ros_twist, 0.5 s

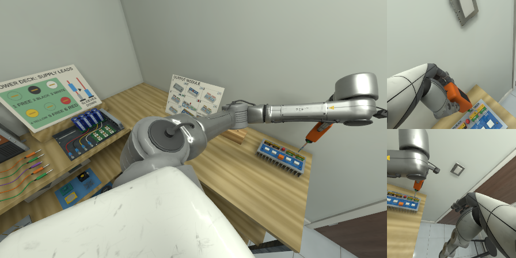R 561 -47 405, 0 0 -100, 100 0 0, 104, tips 9 -10 133, 25 112 135, 7 113 135, -11 113 131. L 779 179 272, 1 0 -100, -97 -25 -1, 35, tips 14 -24 134, 27 -75 136, 7 -75 136, -11 -47 60. Base. Head 63 45. Camera 95 73 659, 32 63 -70, 89 -46 0

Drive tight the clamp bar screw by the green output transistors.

right_twist: {linear: {x: 0.000, y: 0.000, z: 0.000}, angular: {x: 0.00, y: 0.00, z: 0.00}}
right_gripper: {position: 0.104}
right_thumb: {thumb_x: 0.000, thumb_y: 0.000, thumb_z: 0.000}
right_index: {index_x: 0.000, index_y: 0.000, index_z: 0.000}
right_middle: {middle_x: 0.000, middle_y: 0.000, middle_z: 0.000}
right_ring: {ring_x: 0.000, ring_y: 0.000, ring_z: 0.000}
left_twist: {linear: {x: -0.001, y: 0.001, z: -0.009}, angular: {x: 0.01, y: -0.01, z: -0.02}}
left_gripper: {position: 0.020}
left_thumb: {thumb_x: 0.000, thumb_y: 0.000, thumb_z: 0.000}
left_index: {index_x: 0.000, index_y: 0.000, index_z: 0.000}
left_middle: {middle_x: 0.000, middle_y: 0.000, middle_z: 0.000}
left_ring: {ring_x: 0.000, ring_y: 0.000, ring_z: 0.000}
cmd_vel: {linear: {x: 0.000, y: 0.000}, angular: {z: 0.000}}
head: {pan: 0.00, tilt: 0.00}
